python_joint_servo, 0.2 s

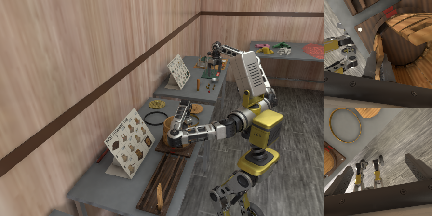R joints 135 23 -123 52 -51 106 -157, 516 -232 402, 0 0 -100, 0 -100 0, 110. L joints 79 61 -70 122 -90 102 -39, 366 241 156, 0 1 -100, 99 -15 0, 10. Torso joints 390. Base. Camera -597 1200 1117, 68 -54 -50, -64 -77 -4
right.servo_j([2.349, 0.402, -2.146, 0.912, -0.888, 1.845, -2.746])
right.gripper.move(0.110)
left.servo_j([1.376, 1.070, -1.222, 2.135, -1.562, 1.775, -0.675])
left.gripper.move(0.010)
torso.move(0.390)
base.move(0.000, 0.000, 0.000)

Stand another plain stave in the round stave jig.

left.gripper.move(0.034)
